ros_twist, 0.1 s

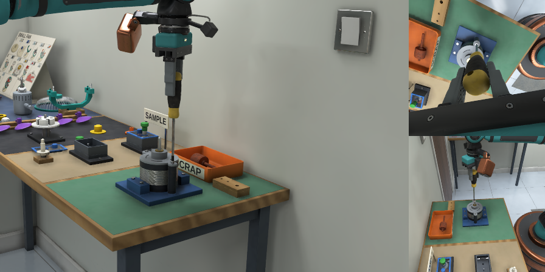R 646 -153 253, 0 0 -100, -96 -29 0, 33. Camera -278 -803 442, 83 51 -25, 53 -85 4

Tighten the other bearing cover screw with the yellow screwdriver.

twist: {linear: {x: 0.010, y: 0.000, z: 0.000}, angular: {x: 0.03, y: 0.01, z: -2.04}}
gripper: {position: 0.023}
